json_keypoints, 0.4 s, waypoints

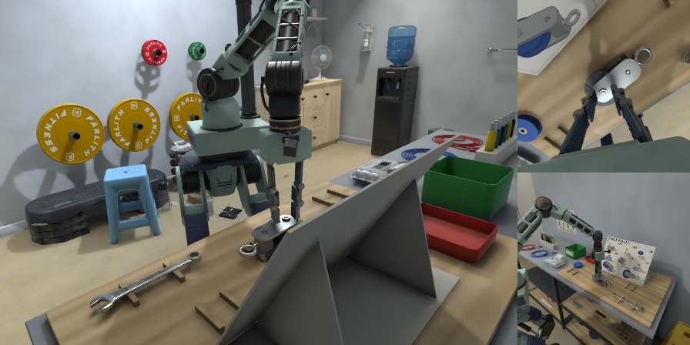R 557 16 87, 0 0 -100, -1 -100 0, 34. Base. Camera 1168 -242 424, -89 29 -35, 32 95 -4
{"arm": {"points": [556.7, 16.5, 206.9, 556.9, 43.2, 86.8, 556.3, -11.0, 87.0]}, "base": [0.0, 0.0, 0.000]}

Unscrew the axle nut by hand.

{"arm": {"points": [556.1, 17.1, 203.1, 556.4, 43.9, 83.0, 555.9, -10.3, 83.1]}, "base": [0.1, -0.1, 0.000]}
